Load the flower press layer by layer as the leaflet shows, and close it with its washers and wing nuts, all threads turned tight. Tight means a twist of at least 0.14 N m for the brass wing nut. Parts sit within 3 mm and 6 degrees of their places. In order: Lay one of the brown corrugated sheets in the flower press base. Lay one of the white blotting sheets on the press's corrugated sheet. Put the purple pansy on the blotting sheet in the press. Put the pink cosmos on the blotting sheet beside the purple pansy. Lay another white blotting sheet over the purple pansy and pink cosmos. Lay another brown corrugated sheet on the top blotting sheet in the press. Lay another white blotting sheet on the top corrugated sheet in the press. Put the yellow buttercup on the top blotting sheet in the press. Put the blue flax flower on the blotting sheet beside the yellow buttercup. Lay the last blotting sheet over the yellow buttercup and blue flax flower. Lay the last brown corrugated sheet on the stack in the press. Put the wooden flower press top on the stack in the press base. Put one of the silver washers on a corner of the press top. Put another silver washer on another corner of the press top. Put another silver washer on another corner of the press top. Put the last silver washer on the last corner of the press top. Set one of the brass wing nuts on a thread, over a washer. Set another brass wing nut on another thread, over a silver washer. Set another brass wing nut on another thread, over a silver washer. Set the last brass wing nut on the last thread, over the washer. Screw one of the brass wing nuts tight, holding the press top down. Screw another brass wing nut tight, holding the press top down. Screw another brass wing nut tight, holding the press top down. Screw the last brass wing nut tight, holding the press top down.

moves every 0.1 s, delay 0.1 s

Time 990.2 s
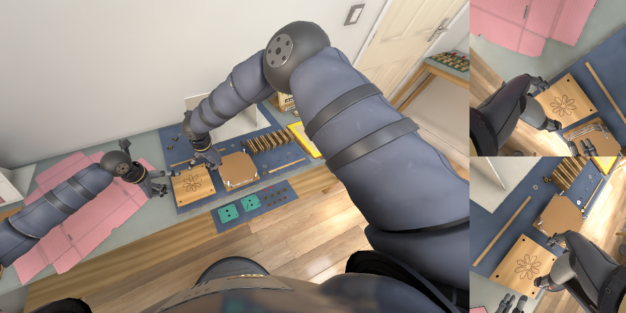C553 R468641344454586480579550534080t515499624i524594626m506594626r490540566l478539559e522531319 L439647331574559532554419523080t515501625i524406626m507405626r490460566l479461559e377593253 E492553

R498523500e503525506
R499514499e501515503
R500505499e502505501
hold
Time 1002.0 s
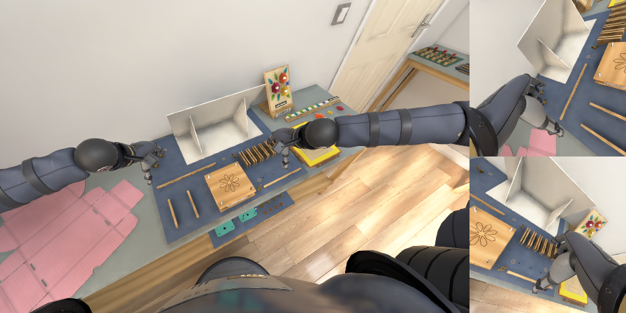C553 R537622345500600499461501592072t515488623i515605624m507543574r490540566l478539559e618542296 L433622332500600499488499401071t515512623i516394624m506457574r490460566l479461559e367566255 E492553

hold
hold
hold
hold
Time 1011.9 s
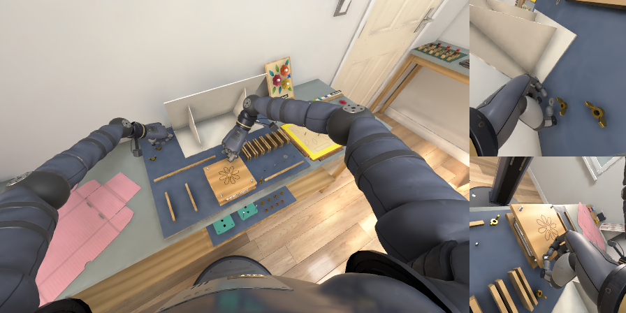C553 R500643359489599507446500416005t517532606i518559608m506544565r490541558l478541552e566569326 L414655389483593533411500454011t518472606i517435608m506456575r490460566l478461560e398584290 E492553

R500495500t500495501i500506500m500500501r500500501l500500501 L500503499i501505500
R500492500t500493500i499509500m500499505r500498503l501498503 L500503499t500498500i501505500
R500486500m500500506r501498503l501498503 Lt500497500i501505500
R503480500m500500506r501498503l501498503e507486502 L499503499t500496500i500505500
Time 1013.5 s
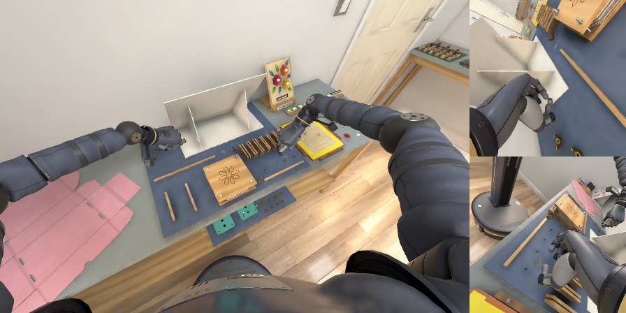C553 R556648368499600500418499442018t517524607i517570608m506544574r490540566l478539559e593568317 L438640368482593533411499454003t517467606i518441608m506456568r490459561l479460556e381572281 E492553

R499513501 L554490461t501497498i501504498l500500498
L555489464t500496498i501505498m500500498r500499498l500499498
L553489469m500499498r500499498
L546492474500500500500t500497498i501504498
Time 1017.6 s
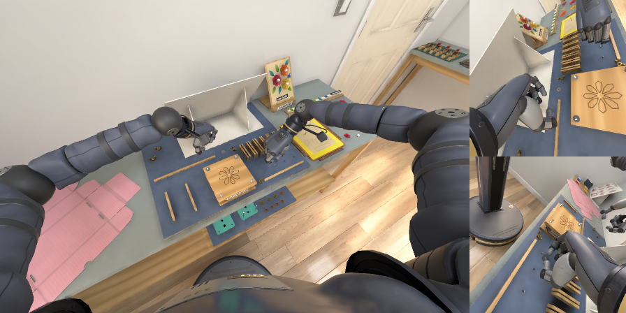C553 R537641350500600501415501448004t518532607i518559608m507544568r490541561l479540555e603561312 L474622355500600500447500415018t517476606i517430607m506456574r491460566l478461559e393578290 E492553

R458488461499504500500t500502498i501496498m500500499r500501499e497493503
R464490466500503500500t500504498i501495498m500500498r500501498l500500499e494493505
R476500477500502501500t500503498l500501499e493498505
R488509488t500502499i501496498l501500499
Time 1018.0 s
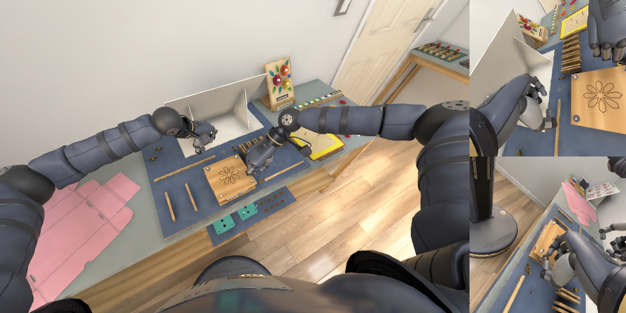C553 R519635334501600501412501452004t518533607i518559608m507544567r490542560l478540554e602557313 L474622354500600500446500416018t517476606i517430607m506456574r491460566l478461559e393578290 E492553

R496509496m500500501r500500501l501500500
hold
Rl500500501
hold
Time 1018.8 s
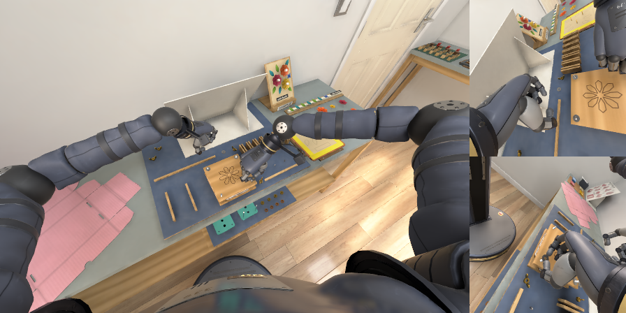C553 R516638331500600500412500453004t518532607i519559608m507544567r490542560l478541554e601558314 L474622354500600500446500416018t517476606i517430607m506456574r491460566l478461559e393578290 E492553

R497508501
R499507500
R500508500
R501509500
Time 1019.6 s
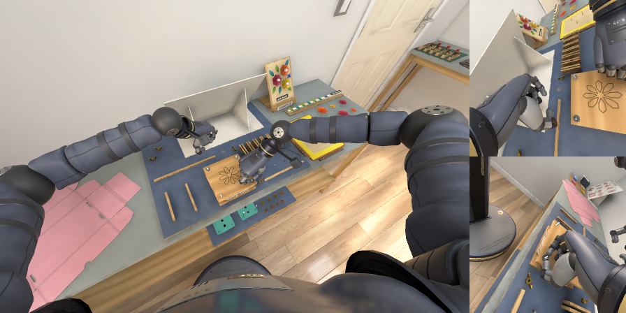C553 R515644331500600500412500453004t518532607i519559608m507544567r490542560l478541554e599562315 L474622354500600500446500416018t517476606i517430607m506456574r491460566l478461559e393578290 E492553

Rt500501499i500498499 L504506506500499500500
R500499500t499500500i500499500 L509513514500497500500
R501498500t500498500i500502500 L515522523500496500500
R501497500t500496501i500503500 L518529530500495500500
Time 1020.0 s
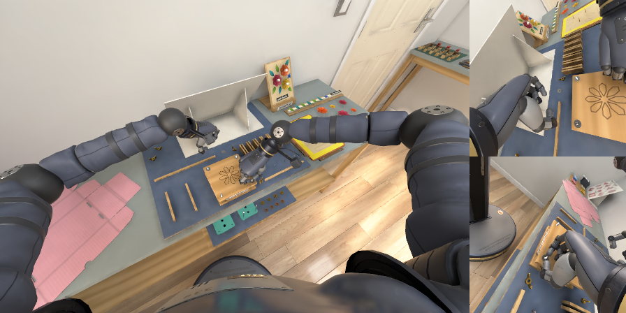C553 R515643331500600500412500453004t517532607i519559608m507544567r490542560l478541554e599561315 L477626359500600500449500414018t517476606i517430607m506456574r491460566l478461559e396579292 E492553

R500496500t500494500i499507500m500500501r500500501l500500501 L521535534500494500500
R500493500t500494500i499509500m500500504r500499503l500499502 L521538534500493500500
R500487500t500496499m500500505r500498503l501498503 L515539524500495500500
R500481500500502500500m500500504r500498503l501499503 L509537513501497500500e522513503
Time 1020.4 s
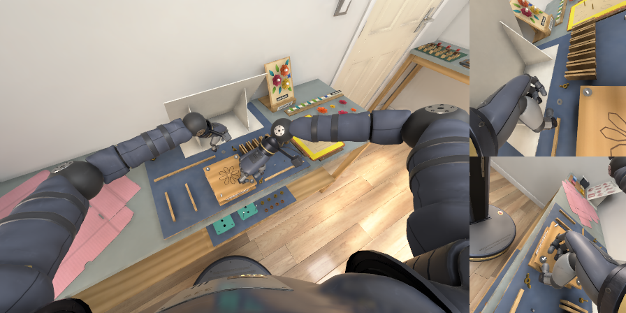C553 R515640331500600500412500453016t517525607i518568608m507544571r490541563l478539557e600560314 L485643373500600499457499410018t517476606i517430607m506456574r491460566l478461559e414587298 E492553

R502477501501508500500m500500503r500500502e510484495 L503530506
R504477501502514500500r500500502l500500502e515482491 L501521502
R507483502502522500500r500500502e519483487 L500511500
R509491503503527500500e519483486
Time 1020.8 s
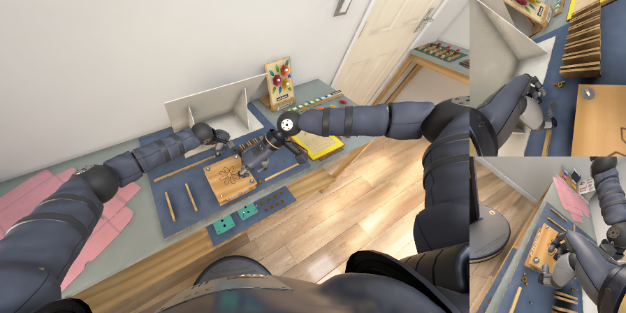C553 R516632332500600502406501467017t517524606i518569608m507544574r490540565l478539559e604555312 L487653375500600500458500409018t517476606i517430607m506456574r491460566l478461559e418590298 E492553

R510495504503529501500e515482487
R509497503503529501500e515487487
R508501502503529501500e517506485
R508505503503529501500e517522483 Le500501500
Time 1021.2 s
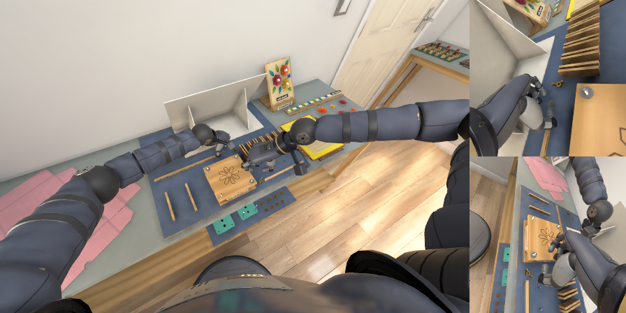C553 R520630333501600507400500509017t517524606i518569608m507544574r490540566l478539559e611548307 L487653375500600500458500409018t517476606i517430607m506456574r491460566l478461559e418591298 E492553

R509509504504530500500
R510512505504531500500
R509516505504531501500
R508518505504530501500
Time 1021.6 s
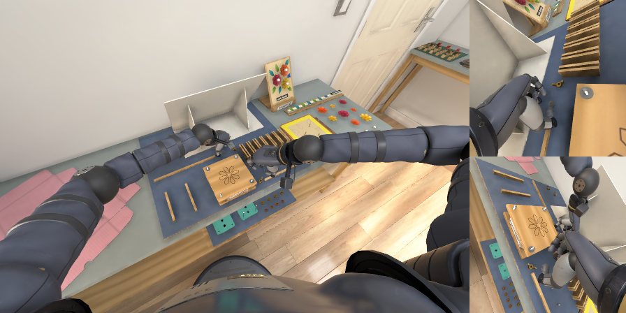C553 R524634335504599510414498551017t517524606i518569608m507544574r490540566l478539559e616558300 L486653375500600500458500409018t517476606i517430607m506456574r491460566l478461559e418591298 E492553

R506524504504523501500
R504531502503515500500
R502530501501507500500
R501523501
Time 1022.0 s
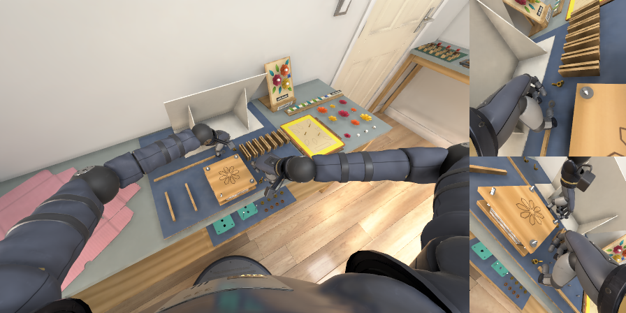C553 R527645336507599513433495574017t517524606i518569608m507544574r490540566l478539559e615570298 L486653375500600500458500409018t517476606i517430607m506456574r491460566l478461559e418591298 E492553

R500513500
hold
hold
hold
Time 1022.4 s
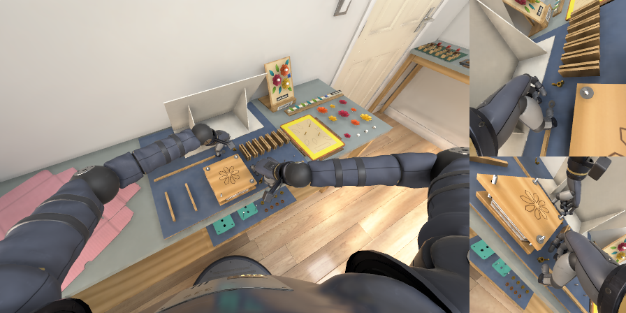C553 R527650336507599513433495574017t517524606i518569608m507544574r490540566l478539559e614574298 L486653375500600500458500409018t517476606i517430607m506456574r491460566l478461559e418591298 E492553

L499505500t501495500i501505500
L499509499
L500509499i501505500
R500500500 L500505500t500498500i500505500
L500503500i500505500
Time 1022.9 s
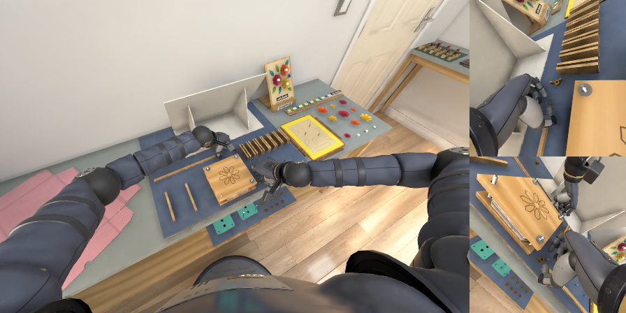C553 R527650336507599513433495574017t517524606i518569608m507544574r490540566l478539559e614574298 L486655374500600500458500409011t518472607i518435608m506456574r491460566l478461559e419592298 E492553

L500502500t500498500i500505500
L500502500t500497500i500505500
Lt500496500i500505500
L499502499t500496500i501505500
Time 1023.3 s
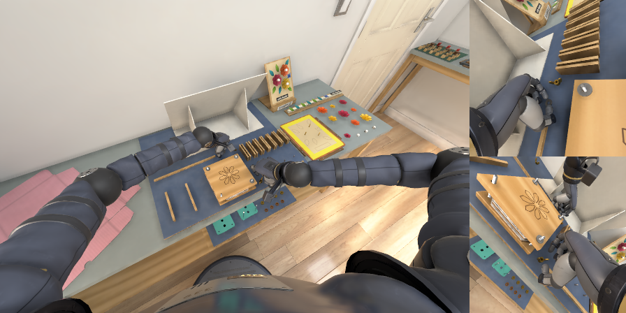C553 R527650337507599513433495574017t517524606i518569608m507544574r490540566l478539559e614574298 L487656375500600500458500409006t517469607i518440608m506456574r491460566l478461559e419592298 E492553

L499501499t500500499i500501499
L499496499t501497498i501504498m500500498r499499498l501500499
L499489499m500500497r500500497l501500497
L500477498500501500500t500495498i501504498m500500497r500500497
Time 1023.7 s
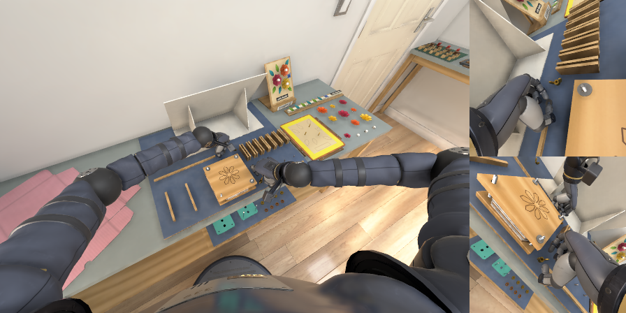C553 R527650336507599513433495574017t517524606i518569608m507544574r490540566l478539559e614574298 L486655375500600500458500409005t518469607i518441608m506456574r490460566l479461559e419592298 E492553

L500471494500503500500i501505498m500500497r500500497l500500498
L501470478500510500500m500500497r500500497l500500498e477486498
L500473460500518500500m500500497r500500497l500500498
L500475449500523500500
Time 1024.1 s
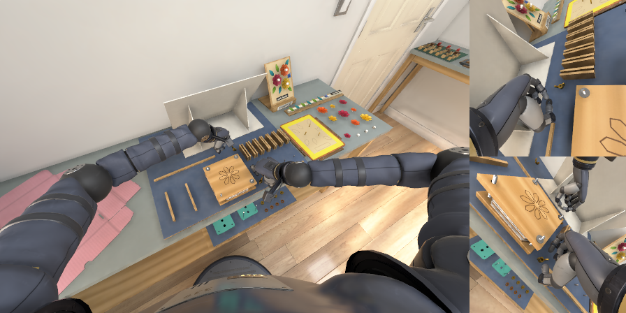C553 R527650336507599513433495574017t517524606i518569608m507544574r490540566l478539559e614574298 L487645370500600500452500412004t518468607i519441608m506456569r490460562l479460556e413588298 E492553

L501477445499524500500m500500497r500499498l500499498
L502481443499525500500
L502487442499527500500
L502494441499527500500m500499498r499499499l500499499e479491488
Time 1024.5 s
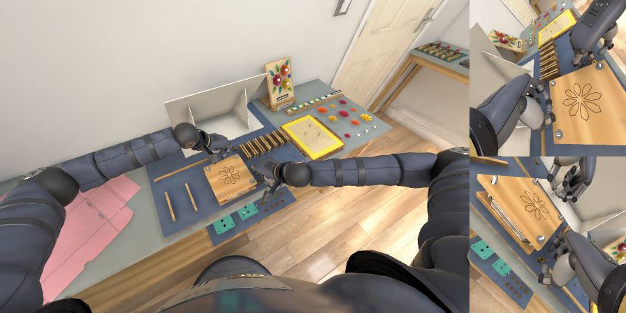C553 R527650336507599513433495574017t517524606i518569608m507544574r490540566l478539559e614574298 L487634345500600501422500437004t518468607i519441609m506456566r490459559l479459553e397583290 E492553

L502499442499526500500e482492489
L501502447499524500500
L501504456499521500500
L501510472499513500500
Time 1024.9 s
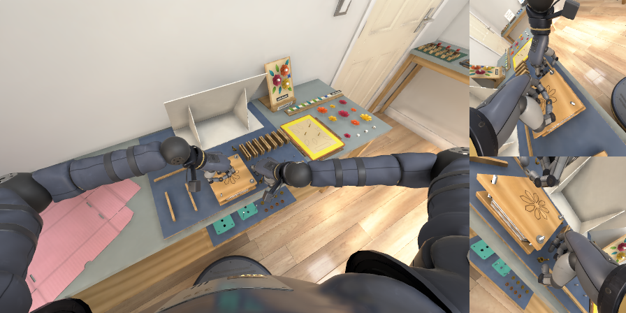C553 R527650337507599513433495574017t517524606i518569608m507544574r490540566l478539559e614574298 L488633324500600501406500466005t518468607i519441609m506455564r490458558l478459552e391581287 E492553

L501513487499506500500
L500510496
hold
hold
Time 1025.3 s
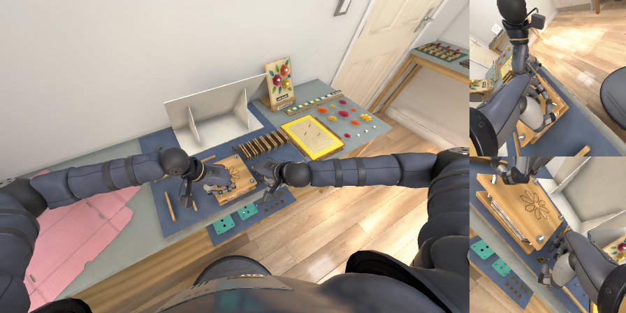C553 R527650336507599513433495574017t517524606i518569608m507544574r490540566l478539559e614574298 L488638316500600500402500478005t518468607i519441609m506455564r490458558l478459552e390582285 E492553

hold
L501504500
L502508500
L502509499
L500508500
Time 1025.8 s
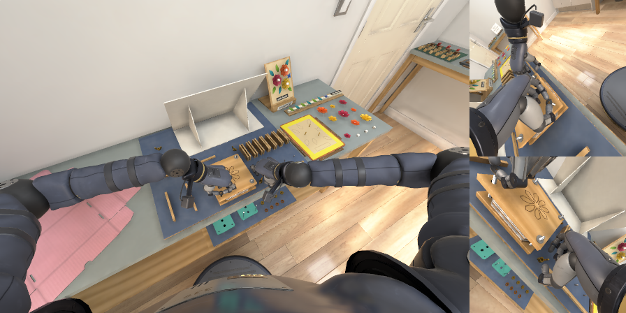C553 R527650336507599513433495574017t517524606i518569608m507544574r490540566l478539559e614574298 L488640316500600500402500478005t518468607i519441609m506455564r490458558l478459552e391584285 E492553

L500508500
L500509499
hold
L500502500
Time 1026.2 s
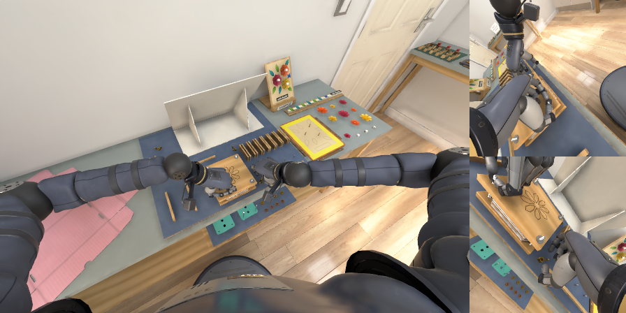C553 R527650336507599513433495574017t517524606i518569608m507544574r490540566l478539559e614574298 L488643316500600500402500478005t518468607i519441609m506455564r490458558l478459552e391585284 E492553

hold
hold
R500506500500501500500t500504500i500495500 L500499500t500497499i500504498r500499499
R500511500t500505500e495504503 Lt500499499i500501499r500500499
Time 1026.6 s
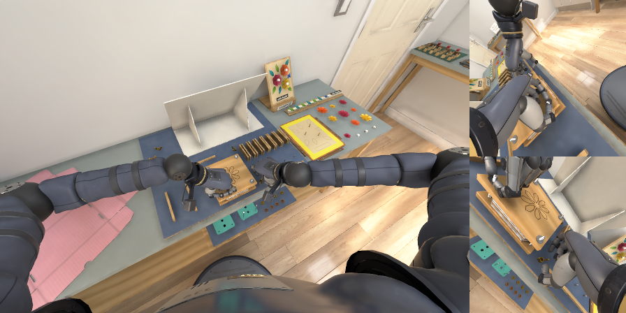C553 R527650336507599513433495574017t517524606i518569608m507544574r490540566l478539559e614574298 L488643316500600500402500478005t518468607i519441609m506455564r490458558l478459552e391585284 E492553

R500512500i500494500 L500498500t500501500i500499500r500501500
R499509500501500500500i501494500 L500497500t500503500i500498500r500500501
R499507500t500502500i501494500 L500495500t500504500i500496500
R500505500t500502500i501494500 L500493500t499508501i499490500m500501504r500500503l500502502
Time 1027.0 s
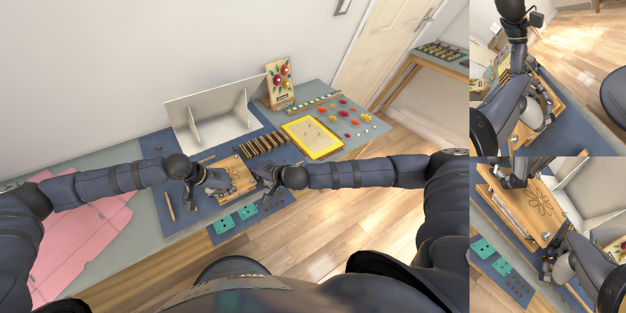C553 R527655336507599513433495574009t517529607i518562608m507544574r490540566l478539559e613576299 L488643316500600500402500478006t518469607i518440608m506455564r490459558l478459552e391585284 E492553

R501503500t500503500i500494500 L500486500t500505500i499492499m500500506r500501505l500501504
Rt500504500i500494500 L498479501500499500500m500500506
Rt500504500i501494500 L485479509501491501500t500500499m500500506r500501504l500500503
R501501499t501501499i501497498 L471485517502482502500r500500502
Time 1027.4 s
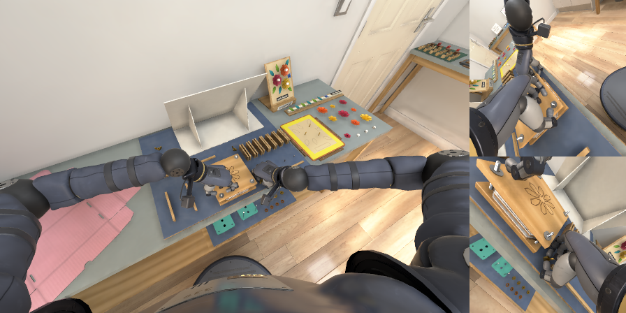C553 R527656337507599514434494574003t517532607i518557609m507544574r490540566l478539559e613576299 L488637316500600500403500477017t517476607i517431608m506456570r490459563l478460556e390582285 E492553

R501496499t501504497i501495496m500500497r500500497l501501498 L458494524503474504500r500500502l500500502
R500487499t501507495i501493494 L452501528503469504500m500500501r500500502l501500501
R499475500500502500500t500507496i501493496m500500497r500500497l501501497 L449504530503467504500l501500501
R498467498500505499500t500507497i502491496m500500497r500500497 L449505530504467505500e487497483
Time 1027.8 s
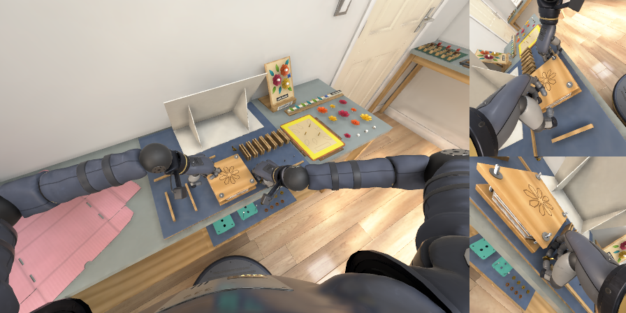C553 R527652337507599514434494575002t518534606i519556608m507544571r490540563l479540558e614574299 L469634327494600503420497440017t517475607i517431608m506456574r490460566l478460558e380579275 E492553

R492462495500514499500m500500497r500500497l500500498 L448504531504467506500l500501501
R487462493500524500500m500500497r500500497l500500498 L448505531504467505500
R484471491500529500500e470510525 L448505532504467505500
R484482491500529500500m500500497r500501497l500501498e462513527 L448505532503467505500
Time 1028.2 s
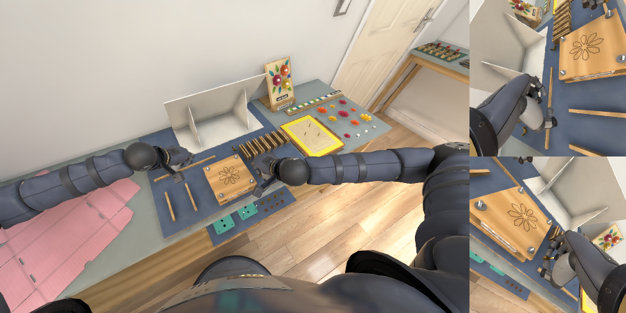C553 R524638335510599512450494586001t518534607i520556609m507544568r490540560l479540555e611573302 L449635339487599503453496412017t517475607i517431608m506456574r490460566l478461559e377579271 E492553

R485493492500527500500 L449505532503467505500
R487502493500523500500m500500497r500501498l500501498 L449505531504467505500
R492510495500515500500 L450504531504467505500
R496513498500508500500t501507496m500501498r500501499l500501498 L452506530504468505500e512504515
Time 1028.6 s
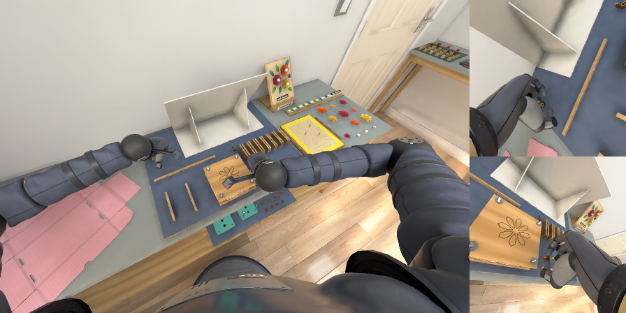C553 R518634331513599508486494599001t518534607i520556609m507544565r490541558l478541553e596580311 L427637352479598499500499400017t517475607i517431608m506456574r490460566l478461559e379581271 E492553

R499510499 L462517524503475505500
R500504500 L475526516502483503500
Rr499501499 L488528508500492502500
L496523503500497501500
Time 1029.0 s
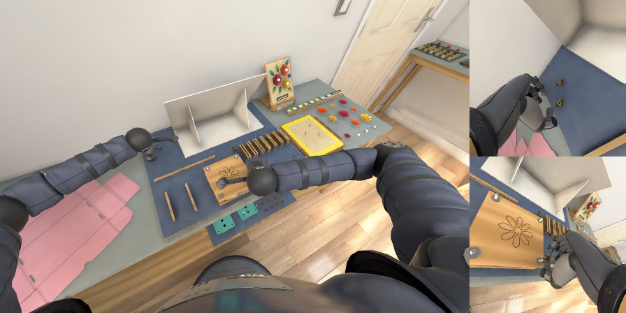C553 R517638330513599507494494600002t518534607i520556609m507545563r490542557l478542551e592584311 L409644362475597495537504407017t517475607i517431608m506456574r490460566l478461559e384584276 E492553

L500514500
hold
hold
hold
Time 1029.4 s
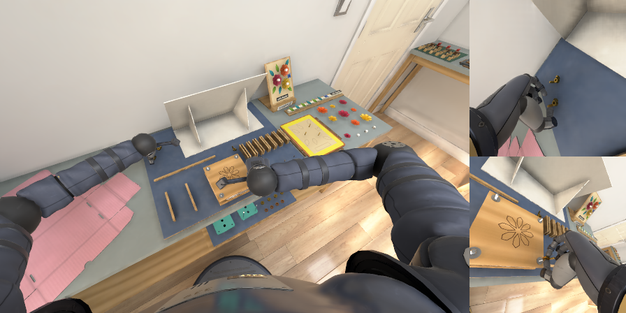C553 R517638331513599507493494600002t518534607i520556609m507545563r490542556l478542551e593584311 L408650363475597494540505408017t517475607i517431608m506456574r490460566l478461559e386587277 E492553

R501504501
R502508501
R501509500
R500508500
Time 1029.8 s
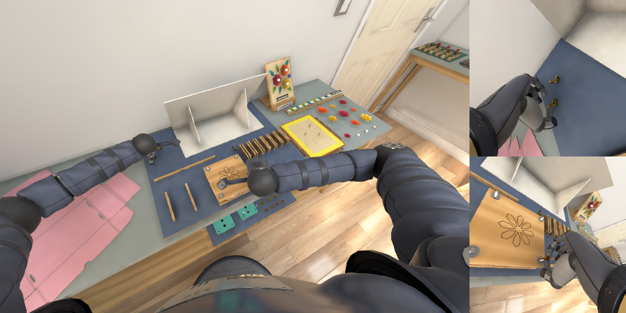C553 R517640331514599507493494600002t518534607i520556609m507545563r490542556l478542551e593584311 L409650363475597494540505408017t517475607i517431608m506456574r490460566l478461559e386587277 E492553

R500507500
R500506500
hold
hold
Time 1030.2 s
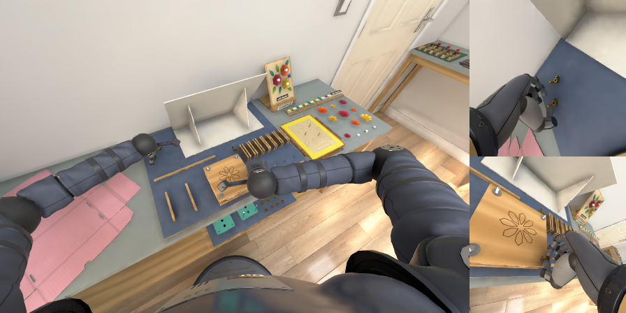C553 R517642331513599507493494600002t518534606i520556609m507545563r490542556l478542551e593586310 L409650363475597494540505408017t517475607i517431608m506456574r490460566l478461559e386587277 E492553

hold
Rt500504498i500495497 L500506500500501500500t500495500i500505500
R500500500t500501500i500499500 L500511500
Rt500498500i500501500 L500512500i500505500
